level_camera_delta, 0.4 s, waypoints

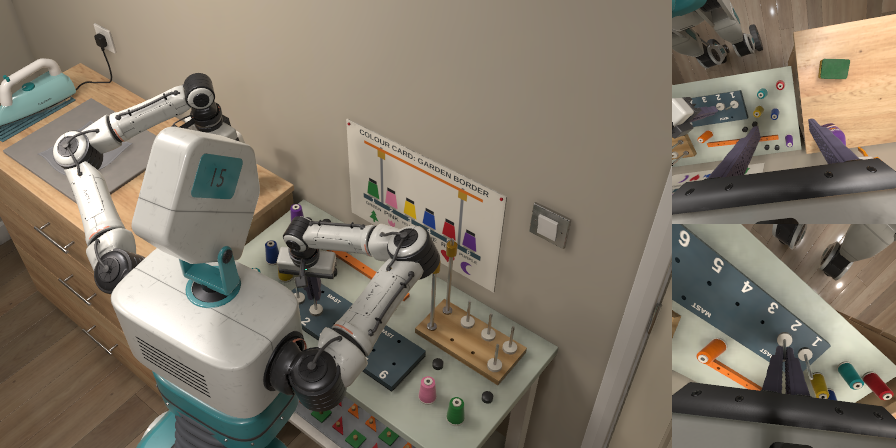R -137 1463 1233, 4 98 17, -98 0 20, 6. L -337 1229 1418, 6 100 6, -74 0 67, 90. Base. Camera 1554, -4 70 71, 100 6 0

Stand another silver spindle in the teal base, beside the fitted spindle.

R500502500500500500516
